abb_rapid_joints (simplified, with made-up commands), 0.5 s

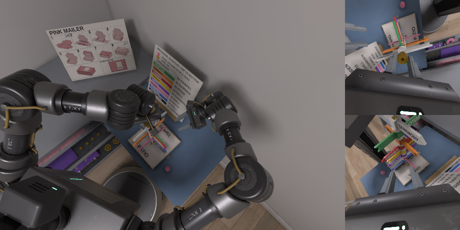R joints 127 30 -136 87 -32 74 -138, 512 -190 247, -43 56 -71, 79 61 0, 39. L joints 142 -12 -109 81 -66 55 -135, 436 -76 323, 0 0 -100, -61 79 0, 28. Torso joints 600. Base. Camera 264 -250 961, 36 14 -92, 40 -91 2
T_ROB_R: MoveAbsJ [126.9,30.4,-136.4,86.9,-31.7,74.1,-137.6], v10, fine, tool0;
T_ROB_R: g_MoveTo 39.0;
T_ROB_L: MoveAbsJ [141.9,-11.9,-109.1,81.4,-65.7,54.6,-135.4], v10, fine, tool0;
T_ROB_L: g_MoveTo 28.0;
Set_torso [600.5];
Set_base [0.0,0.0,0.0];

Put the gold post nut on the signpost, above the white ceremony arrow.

T_ROB_L: MoveAbsJ [139.8,-11.5,-108.3,83.6,-65.0,51.5,-133.3], v40, fine, tool0;
T_ROB_L: g_MoveTo 0.3;
